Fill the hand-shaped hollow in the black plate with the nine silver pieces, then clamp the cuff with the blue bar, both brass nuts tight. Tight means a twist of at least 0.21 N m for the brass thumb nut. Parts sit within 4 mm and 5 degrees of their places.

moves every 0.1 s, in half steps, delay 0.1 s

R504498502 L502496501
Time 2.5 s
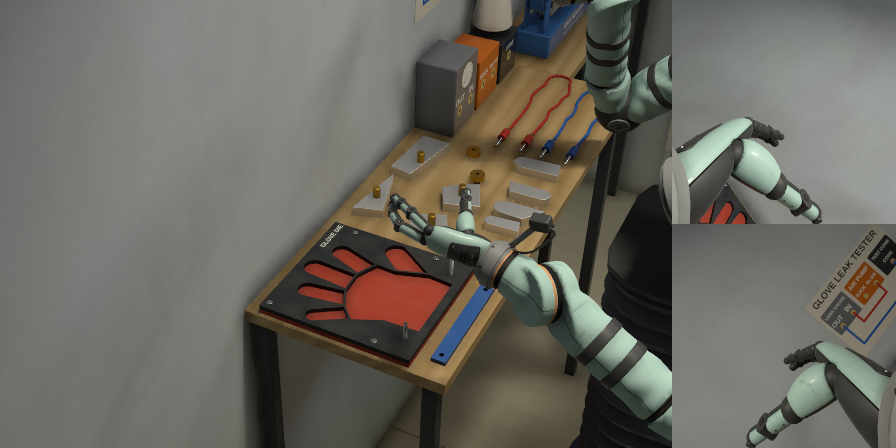C537 R552671635410484460458504591081t513490603i518589604m503589605e620746653 L525708534477483596597505524081t513510603i518411604m503411605e614746460

R504490500e502494501 L504490500
R505472498e506476501 L504474500e502488505
R507456499501500503500e513458499 L504458500501500503500e500476509
R507450499e517452501 L504450500e499470508
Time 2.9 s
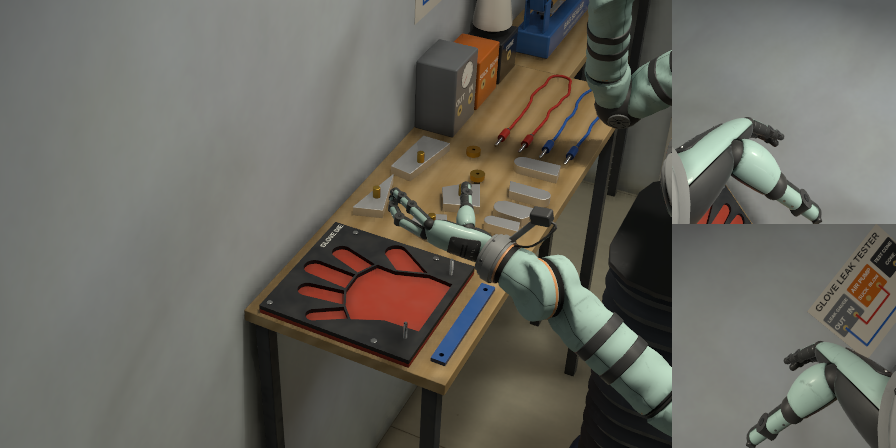C537 R552667635410483459458504591081t513490603i518589604m503589605e620743653 L525705534477482596597505524081t513510603i518411604m503411605e614745461

R504454500500500500500e515452500 L504452500e496470509
R501464503e518458499 L502460501e499470508
R498478504e519472502 L499476502499500497500e500476504
R498494504498500499500e511488500 L499494502
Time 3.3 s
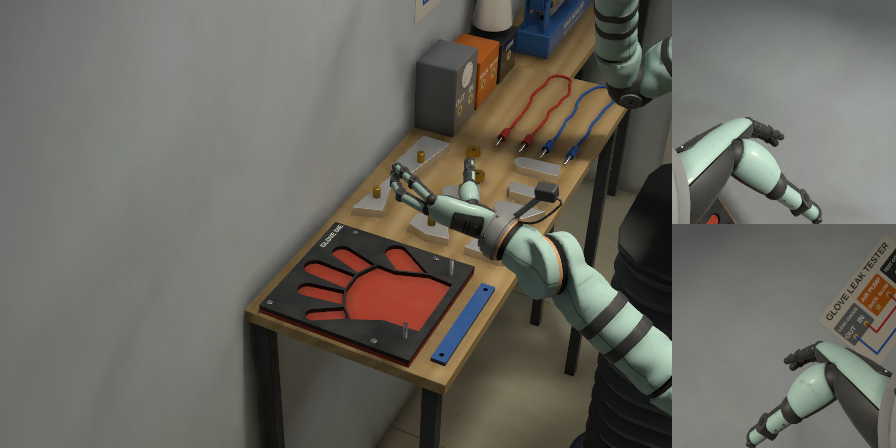C537 R553658635410483459458504591081t513490603i518589604m503589605e624733653 L525695534477482596597505524081t513510603i518411604m503411605e614738462

hold
hold
hold
hold
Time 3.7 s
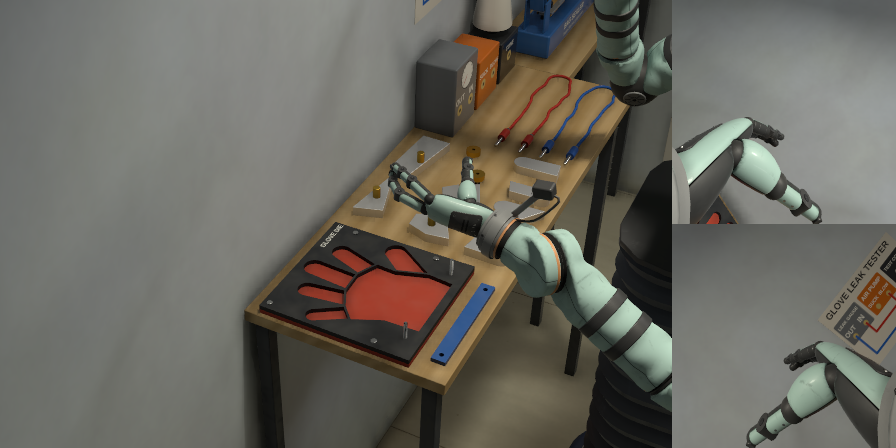C537 R552659635410483460458505591081t513490603i518589604m503589605e625732653 L525696534477482596597504524081t513510603i518411604m503411605e614736463

B499497500
B496487500
R507496503500500500500 B491473500
B487461500
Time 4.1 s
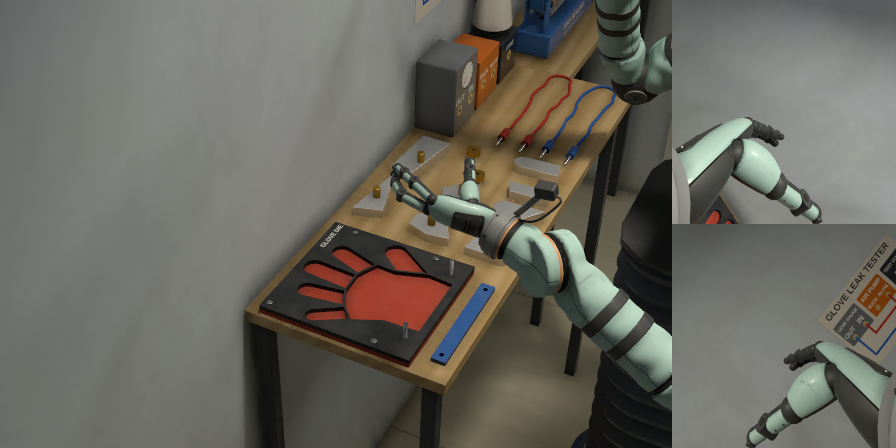C537 R554658636410484459458504591081t513490603i518589604m503589605e627731655 L527697535477482596597504524081t513510603i518411604m503411605e616736464

B486456500
B487458501
B490469501
B495485500
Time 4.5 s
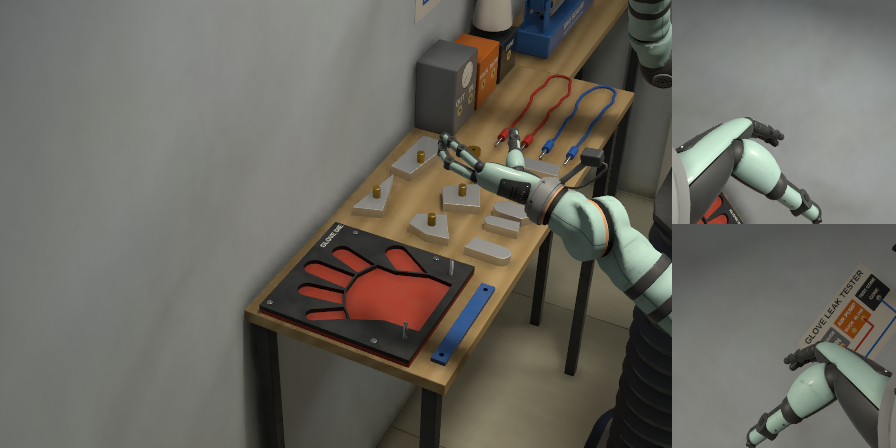C537 R571658652410483460458505591081t513490603i518589604m503589605e641731667 L544695551477483596597505524081t513510603i518411604m503411605e630737477

hold
hold
R495498496
L509492509
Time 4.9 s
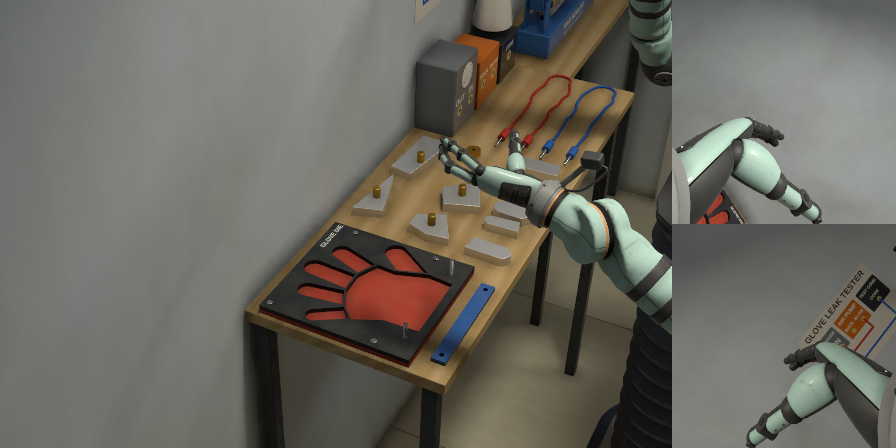C537 R569658650410484459458504591081t513490603i518589604m503589605e643731669 L542696549477482596597504524081t513510603i518411604m503411605e632736479

hold
hold
hold
hold
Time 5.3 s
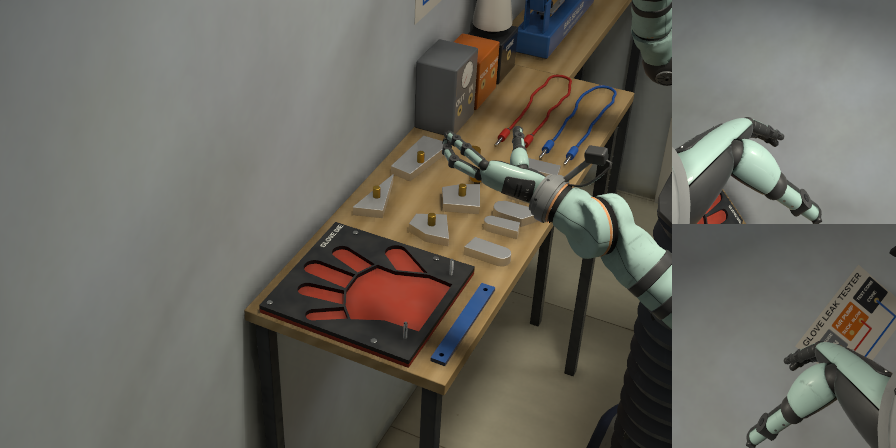C537 R571658653410483459458505591081t513490603i518589604m503589605e643731670 L544695551477482596597505524081t513510603i518411604m503411605e632737480

hold
Li499500500m500511500
Li497500500m500533492
Li496500500m501547473
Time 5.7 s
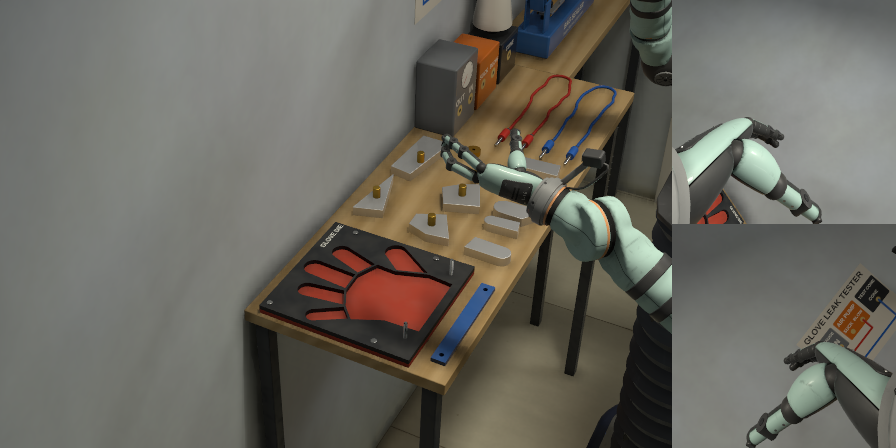C537 R570658652410484459458504591081t513490603i518589604m503589605e643731670 L543696550477482596597504524081t513510603i517411604m503417605e632737480

Li496500500m502539461
Lm502520466
hold
hold
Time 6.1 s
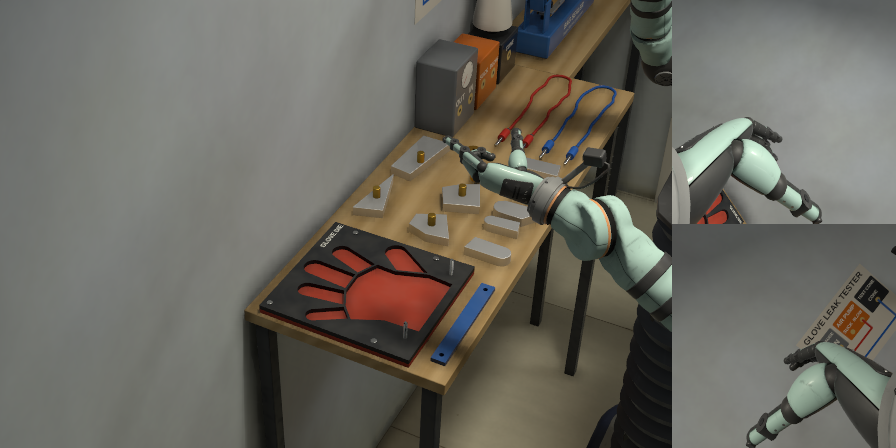C537 R570658652410483459458505591081t513490603i518589604m503589605e643731670 L543696551477482596597504524060t513510603i513412604m505463566e632737480

hold
L504506515489508500500t500496501i500505501
L506516531478518499500
L507526552466528502500t500495501
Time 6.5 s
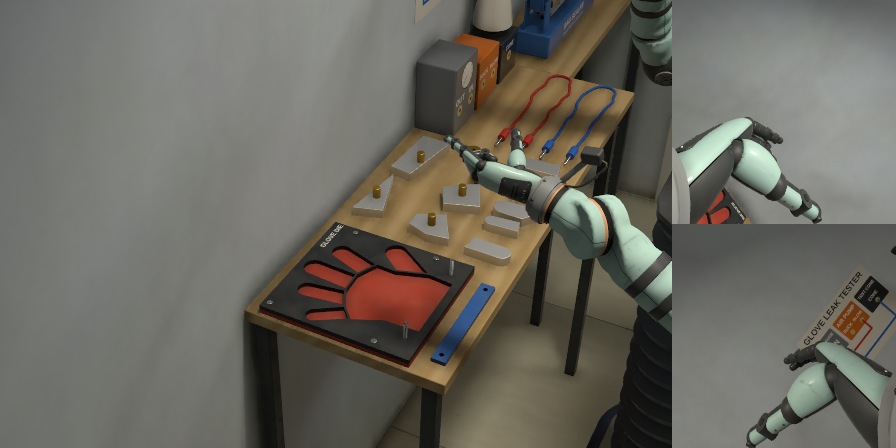C537 R571658652410483459458505591081t513490603i518589604m503589605e643731670 L544697553481488597598505520056t513508604i513416606m505464562e631735478

L507534567455534506500t500493502i500502501
L508540574449538510500t500498500i500496499
L508542578446542513500t500495501i500499500
L509542577446542517500t500489501i500508501m500500498
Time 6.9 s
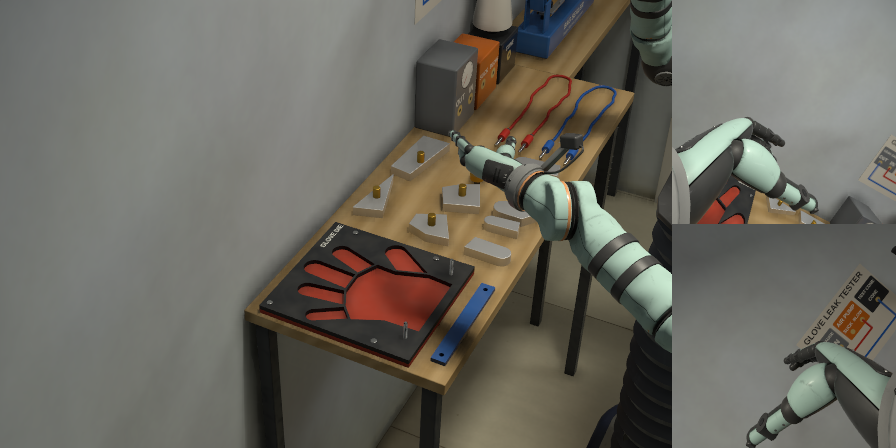C537 R570658652410484460458505591081t513490603i518589604m503589605e643731670 L546707568507520598599513490049t513503605i513419606m505464562e613718466

L510542575448542523500t500481501i500518502m500500497
L511540573450542528500t500485500i500515501
L510538570452542533500t500511498i500490498m500500502e400450556
L510540570452542538500e414490569
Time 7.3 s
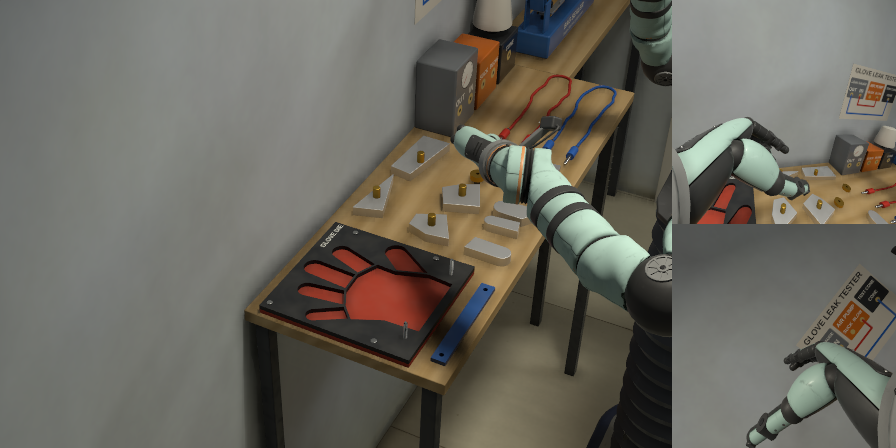C537 R570658652410484460458505591081t513490603i518589604m503589605e643731670 L548718583527557577587520455026t513487606i513434608m505464560e586696469

L513542574454542539500
L514542572457542542500
L515542573460542545500
L517544574463542549500
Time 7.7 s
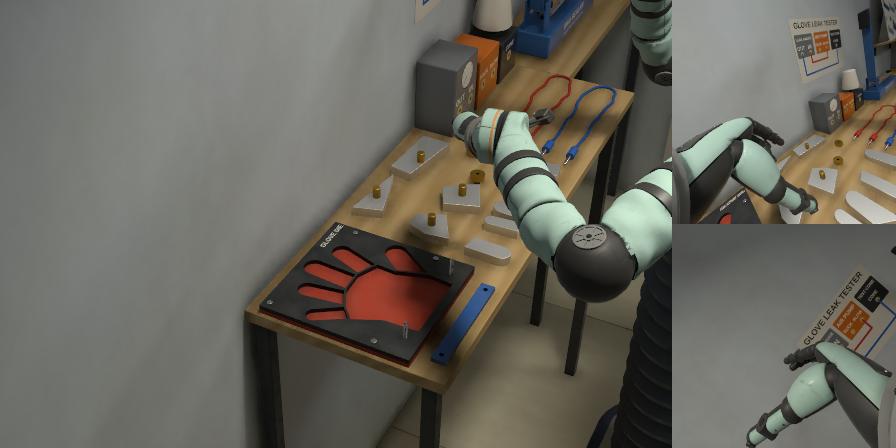C537 R570658652410484460458505591081t513490603i518589604m503589605e643731670 L550730598525586545561522424051t513504604i513418606m505464563e569698486

L518546572464542550500
L519546570466540551500
L520548568468540551500
L519548566472540551500
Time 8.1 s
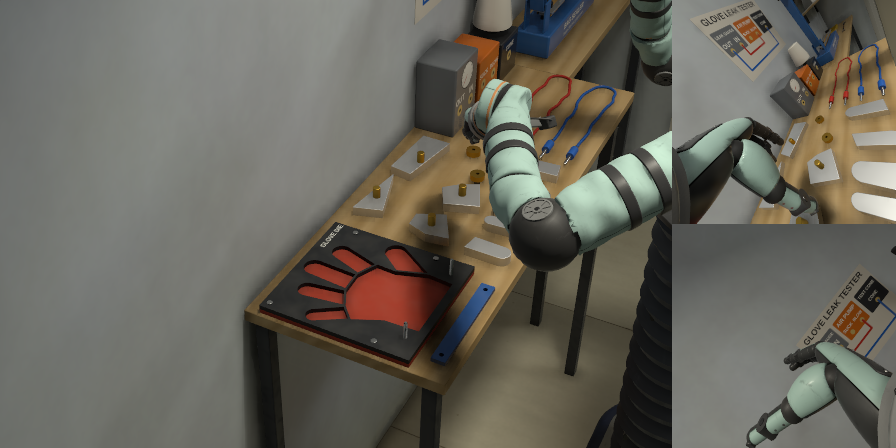C537 R570658652410484460458505591081t513490603i518589604m503589605e643731670 L552741613498599516525516405051t513504604i513417606m505464563e559703507

L519548561475538550500
L516544553481532546500
L514540542490526537500
L511534525494518524500
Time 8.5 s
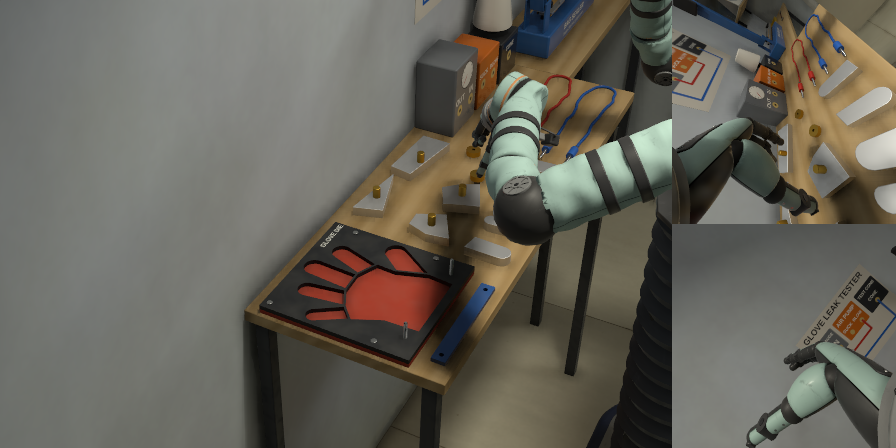C537 R570658652410483460458505591081t513490603i518589604m503589605e643731670 L554752625466594504495502400051t513504604i513417606m505464563e557708526

L506528511497508512500
L503514503500502504500
hold
L503498499
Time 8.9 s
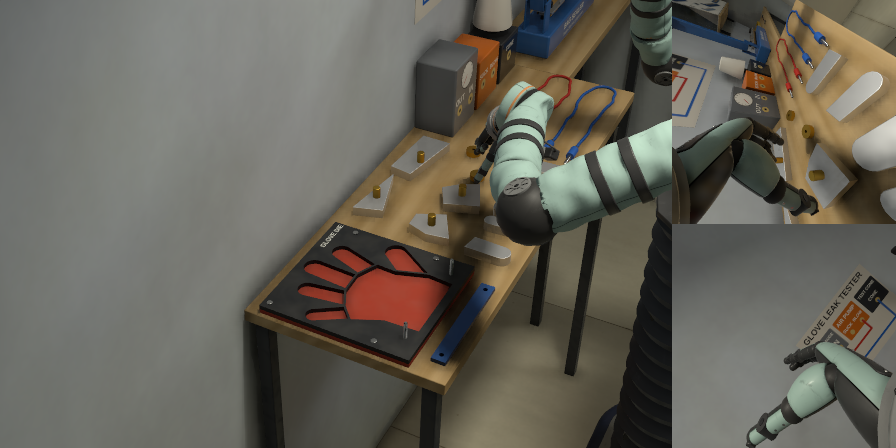C537 R571658652410483459458505591081t513490603i518589604m503589605e643731670 L555757628458591504489500401051t513504604i513417606m505464563e559712531

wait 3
L503496499
L503494499
hold
hold
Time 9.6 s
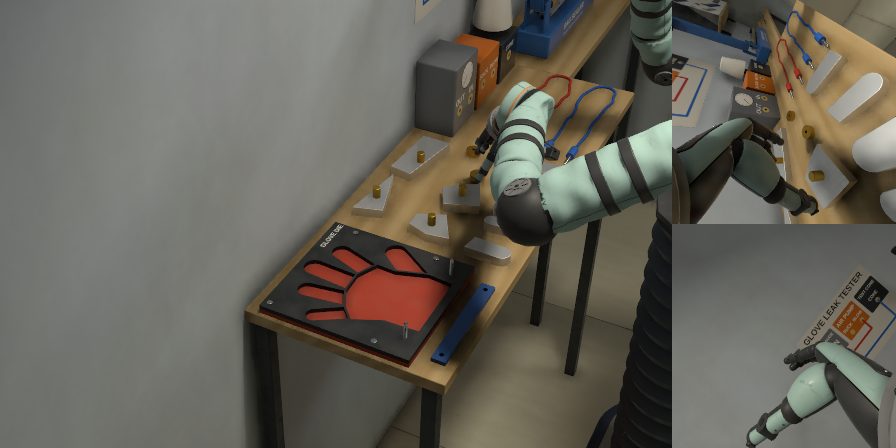C537 R571658652410483459458505591081t513490603i518589604m503589605e643731670 L555757628459591504489500401051t513504604i513417606m505464563e559712530

hold
L494512499
L487526501500502500500
L482536501
L480542500
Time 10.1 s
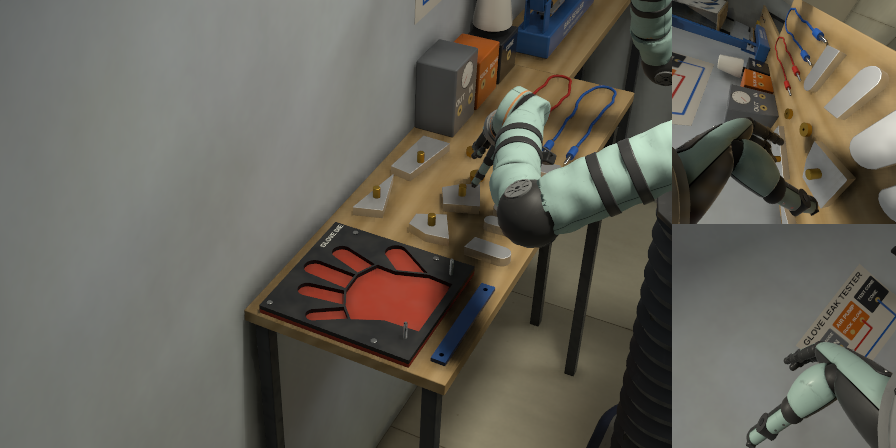C537 R571658652410483459458505591081t513490603i518589604m503589605e643731670 L553760628459591504489500401051t513505604i513417606m505464563e559713530

L487544501
L491540500501502503500
L496532500
L501522498500500500500
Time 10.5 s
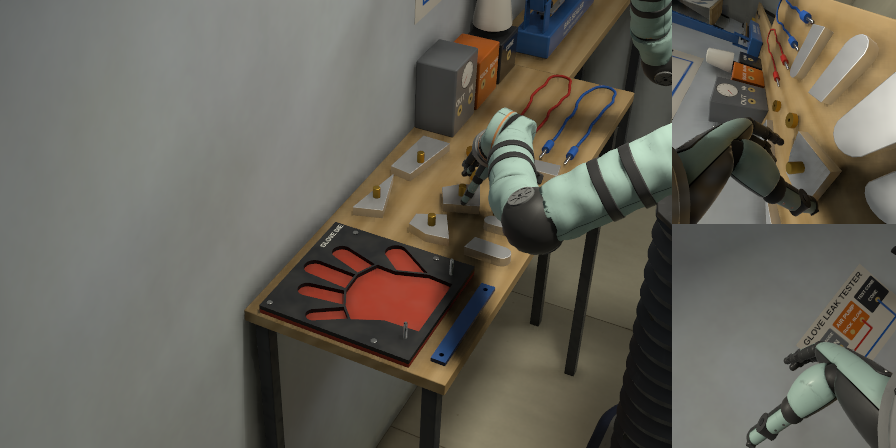C537 R570658652410483459458505591081t513490603i518589604m503589605e643731670 L549770628458591505488500401051t513505604i513417606m505464563e561717531

L503510499
hold
hold
Lt500496500i500502500
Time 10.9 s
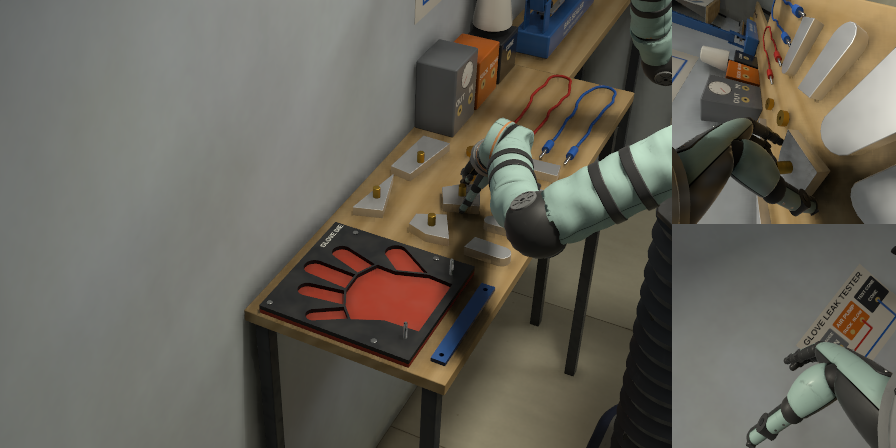C537 R571658652410483459458505591081t513490603i518589604m503589605e643731670 L549774628458591505488500401049t513502604i513419606m505464563e562718531

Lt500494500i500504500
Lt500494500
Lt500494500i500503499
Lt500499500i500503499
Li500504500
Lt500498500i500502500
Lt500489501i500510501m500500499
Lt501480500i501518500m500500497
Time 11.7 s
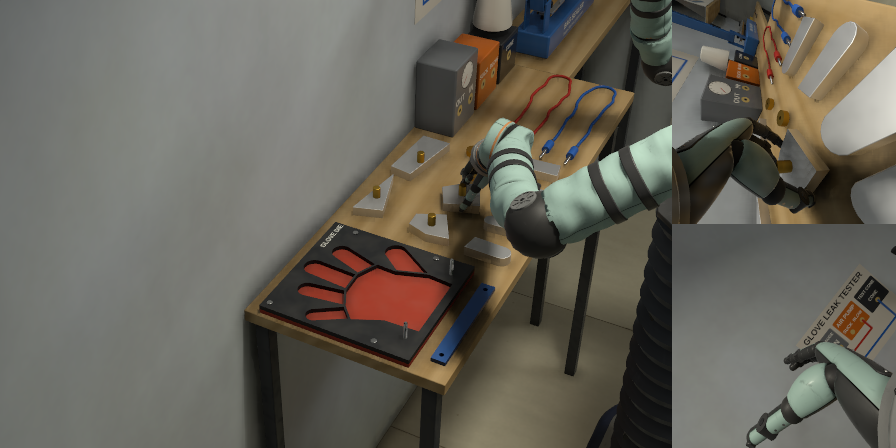C537 R571658652410483459458505591081t513490603i518589604m503589605e643731670 L549774628458591505488500401041t513498604i513424605m505464562e562718531

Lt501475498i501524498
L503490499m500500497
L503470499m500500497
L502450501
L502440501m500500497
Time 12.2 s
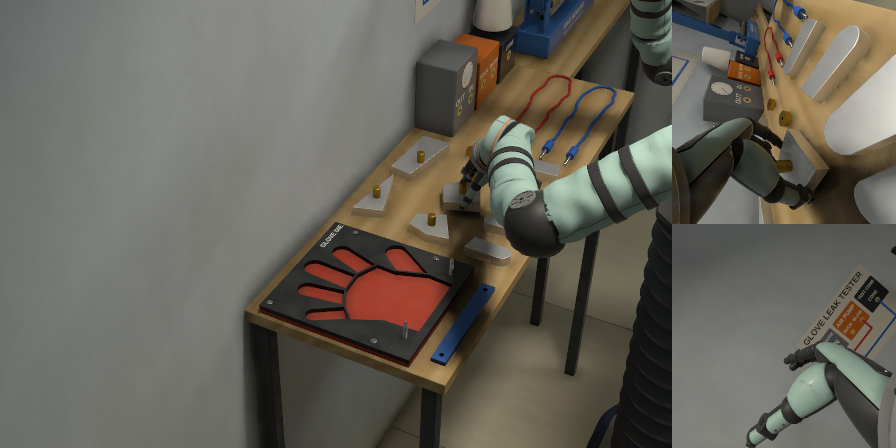C537 R570658652410483459458505591081t513490603i518589604m503589605e643731670 L549771628458591505488500401039t514496605i512425605m505464559e562717531

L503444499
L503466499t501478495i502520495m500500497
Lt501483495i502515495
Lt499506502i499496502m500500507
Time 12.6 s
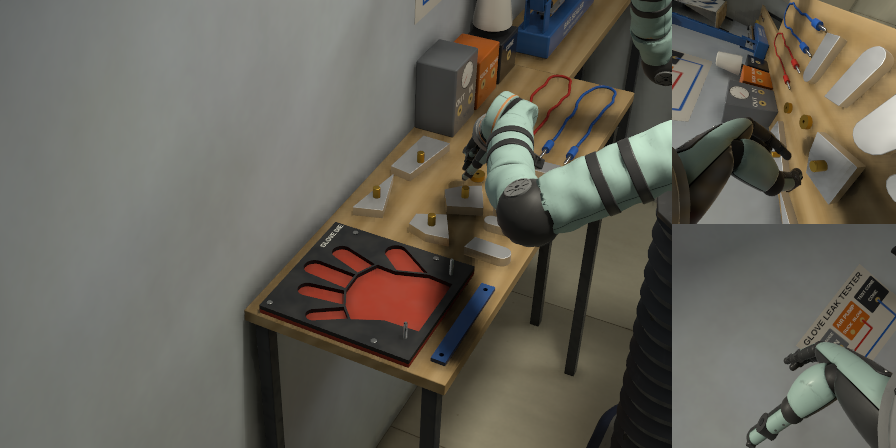C537 R571658652410483459458504591081t513490603i518589604m503589605e643731670 L549761628458591505488500401003t514472602i514449603m505464555e559712530

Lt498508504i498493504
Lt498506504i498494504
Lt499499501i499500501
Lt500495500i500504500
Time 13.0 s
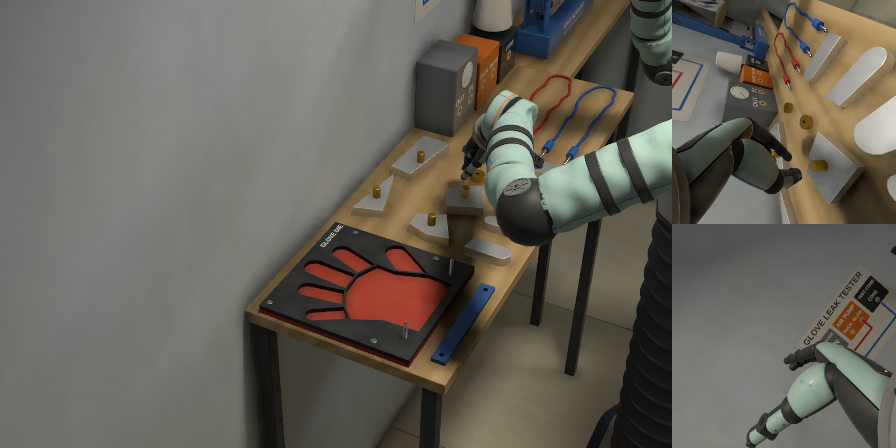C537 R570658652410483459458505591081t513490603i518589604m503589605e643731670 L549761628458591505488500401006t513474604i513448605m506464562e559712531

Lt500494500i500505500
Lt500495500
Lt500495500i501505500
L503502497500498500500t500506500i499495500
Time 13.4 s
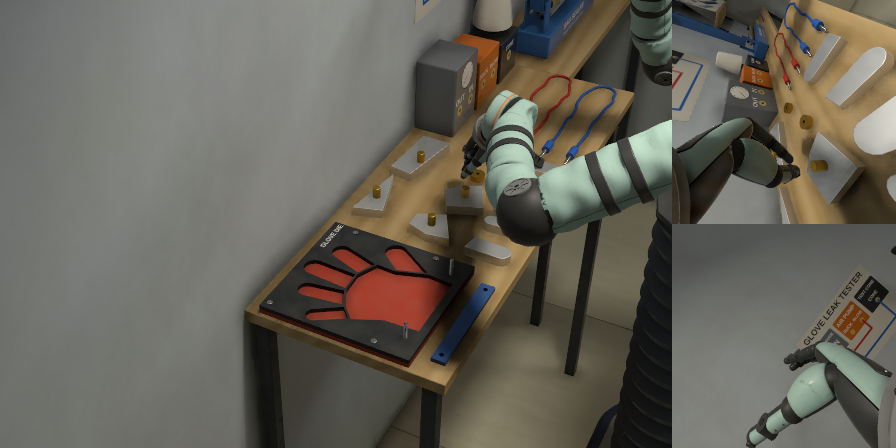C537 R571658652410483459458505591081t513490603i518589604m503589605e643731670 L549761628458591505488500401000t513468605i513452606m505464562e559712531

L508512493500494500500t500513500i499488500
L509516491500492500500t500518500i499483500
L507508494t500519500i500482500
L503500497t500519500i500482500
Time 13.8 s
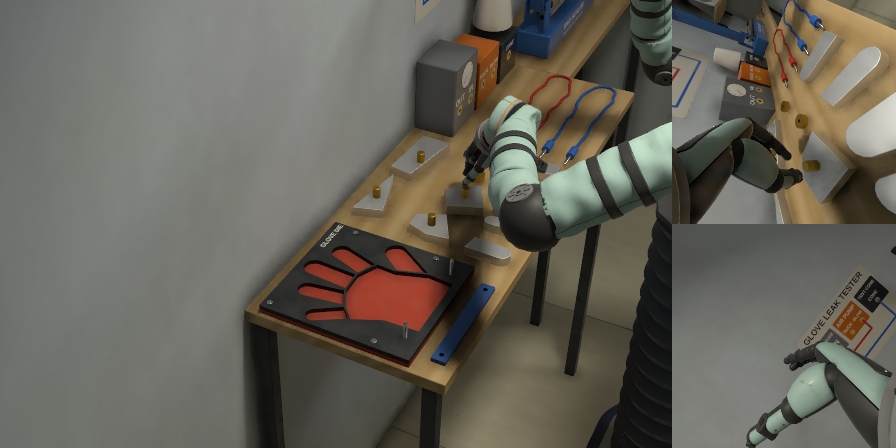C537 R571658652410483459458505591081t513490603i518589604m503589605e643731670 L550764627458591503492500400012t513478605i513443606m505463562e560715530

Lt500519500i500482500
Lt500515500i500485500
hold
hold
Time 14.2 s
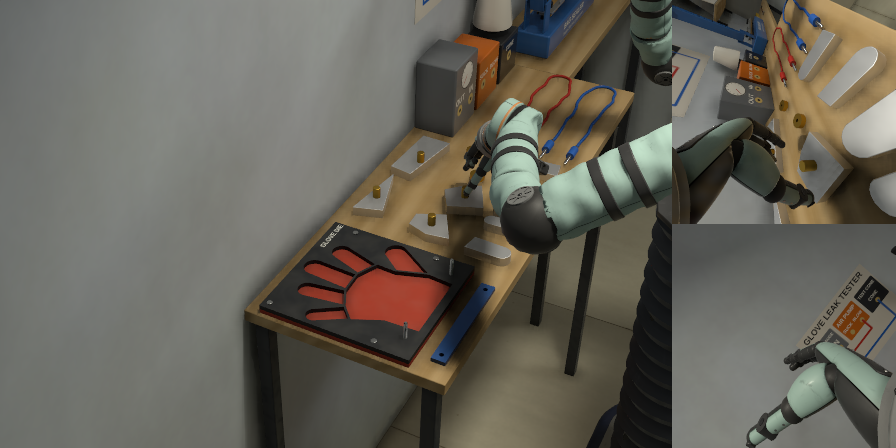C537 R571658652410483459458505591081t513490603i518589604m503589605e643731670 L550764627458591503492500400046t512500605i513420606m505463562e560715530

L503518499
L503540499
L503542499
L503532499
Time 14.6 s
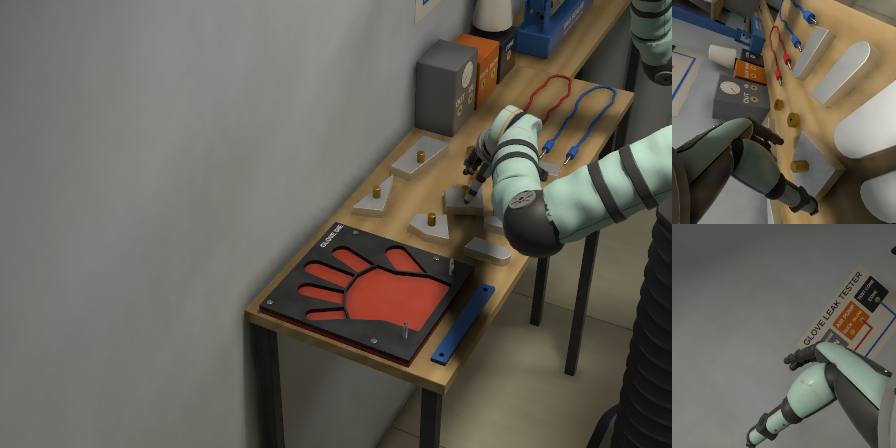C537 R571658652410483459458505591081t513490603i518589604m503589605e643731670 L550769627458591503492500400052t512504605i513417606m505463562e562717530

L503518499
hold
hold
Lt500499500
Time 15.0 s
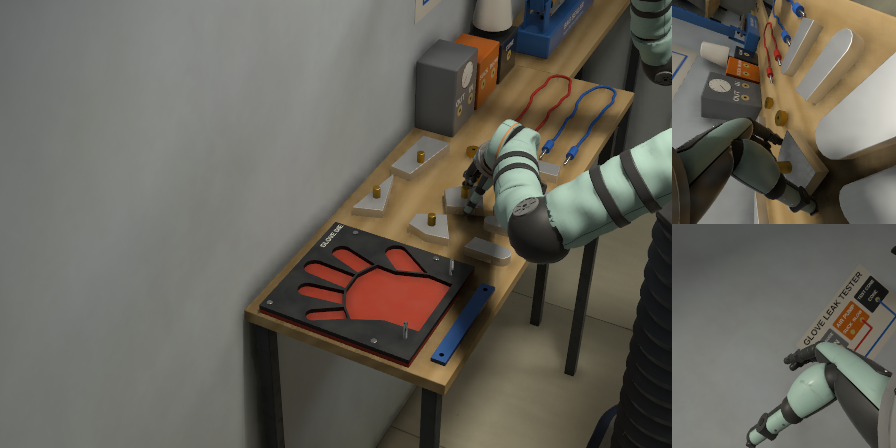C537 R571658652410483459458505591081t513490603i518589604m503589605e643731670 L551774627458591503492500400051t512504605i513417606m505463562e563720530

Lt500497500i500503500
hold
Lt500497499
Lt500497499i500503499
Lt500497500
Lt500495500i500504500
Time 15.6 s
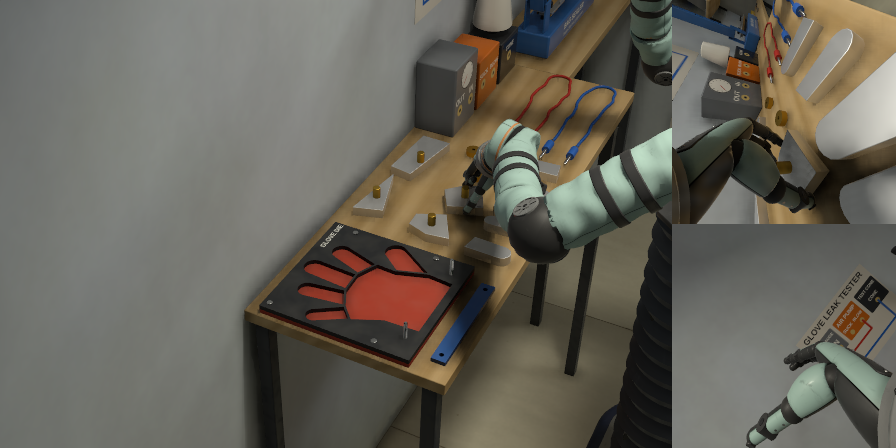C537 R571658652410483459458505591081t513490603i518589604m503589605e643731670 L550774627458591503492500400044t513499604i513422605m505463562e563720530

Lt500499500i500505500
Li500506500
Lt500496500
Lt501485500i501512500m500500498
Lt501476499i501519499m500500497
Lt501475499i501521499
Lt501475498i502523498m500500497
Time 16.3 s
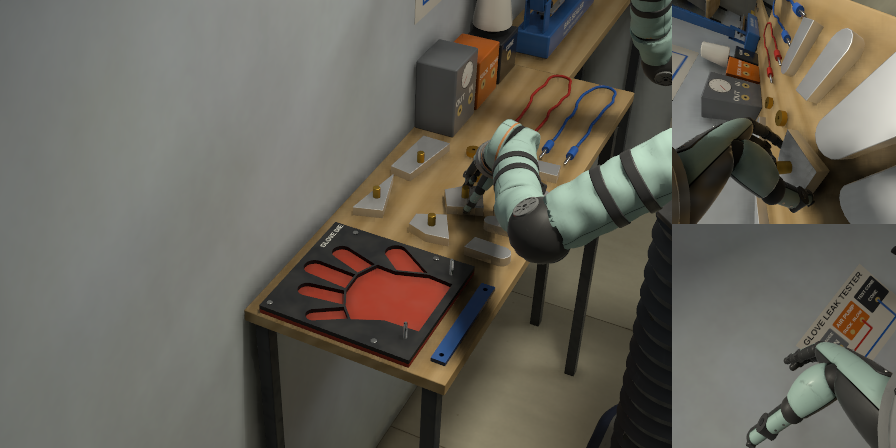C537 R571658652410483459458505591081t513490603i518589604m503589605e643731670 L550774627458591503492500400040t513497604i513426605m505463560e563720530

Li502524498m500500497
L502496501
L502490501m500500497
L502470501
L501448498
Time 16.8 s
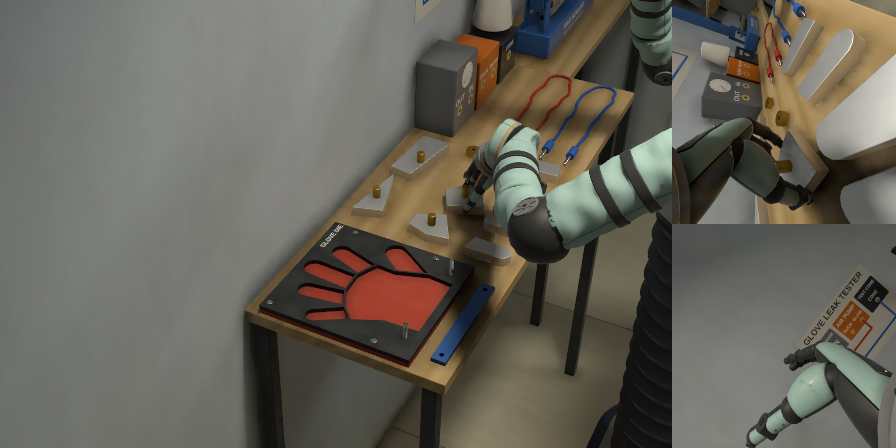C537 R570658652410483459458505591081t513490603i518589604m503589605e643731670 L550773627458591503492500400039t513496605i513425605m506463557e563719530

L503440499m500500498
L503446499
L503466499
L503486499m500499499
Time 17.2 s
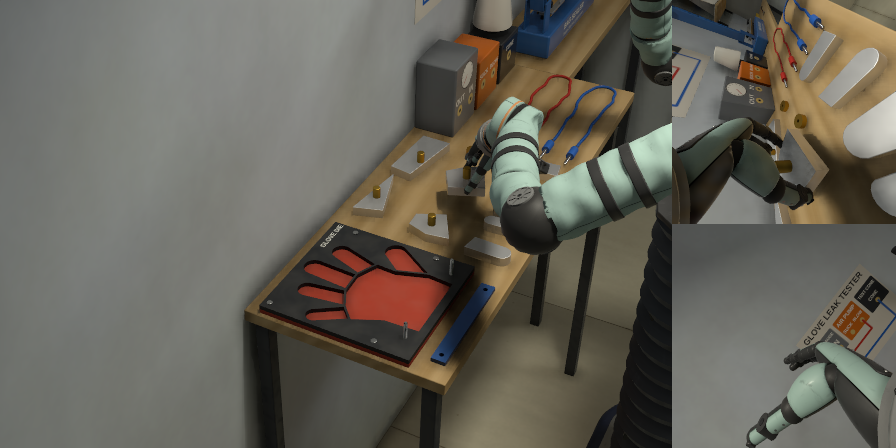C537 R571658652410483459458505591081t513490603i518589604m503589605e643731670 L550762627458591503492500400039t513496605i513425605m506463554e560714530

hold
hold
L495482491501494503500
L487470476501484503500
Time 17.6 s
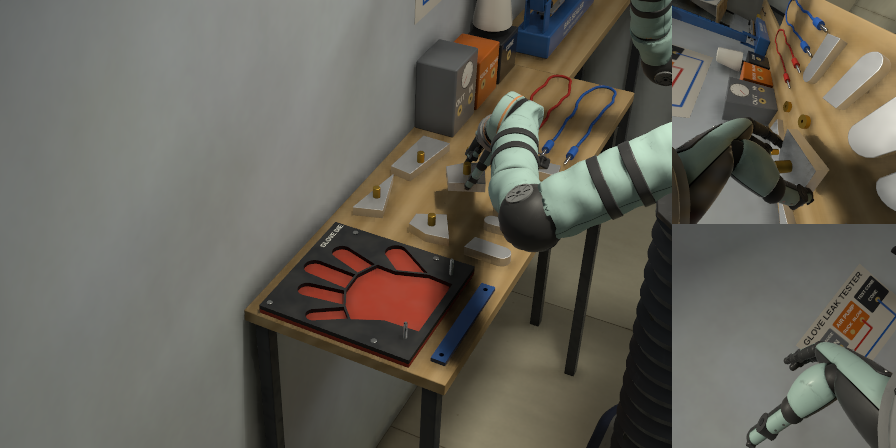C537 R570658652410483459458505591081t513490603i518589604m503589605e643731670 L550761627458591503492500400040t513496605i513425605m506462553e560714529

L468474448500468500500
L451484423500452500500
L440492409500444500500e505498450
L437496406498440499500e505498454
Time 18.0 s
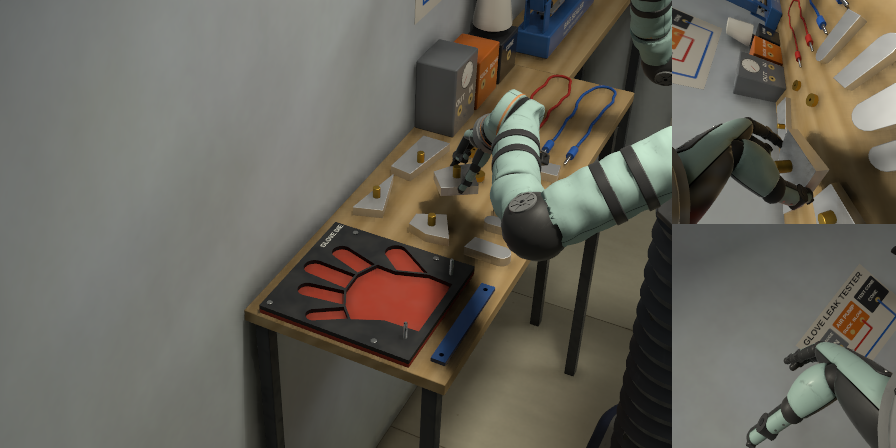C537 R571658652410483459458505591081t513490603i518589604m503589605e643731670 L543757616458591494515500401040t513496605i513425605m506462553e560713522

L437498406497438501500e509500460
L435496405499438502500e510500463
L435496405499438502500e509498467
L435498405497438501500
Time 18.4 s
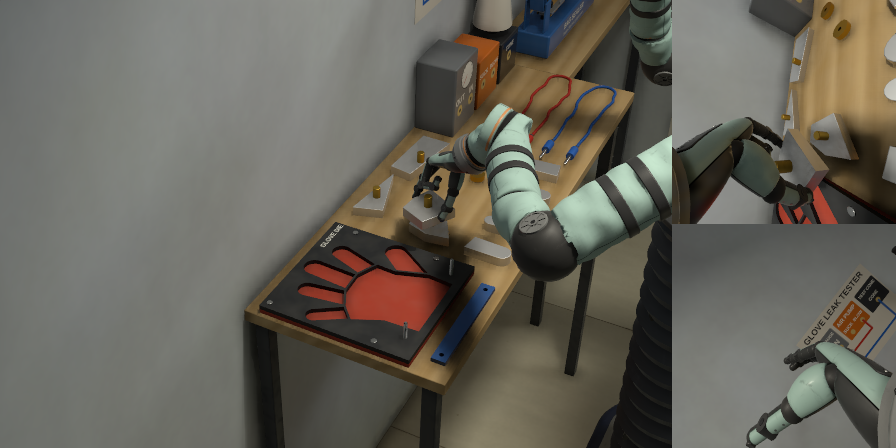C537 R570658652410483459458505591081t513490603i518589604m503589605e643731670 L529757595466591476557500418040t513496605i513425605m506462553e562713512

L435496405497438501500
L436496403497438501500
L437498406499440502500
L441504412499444502500e500496496
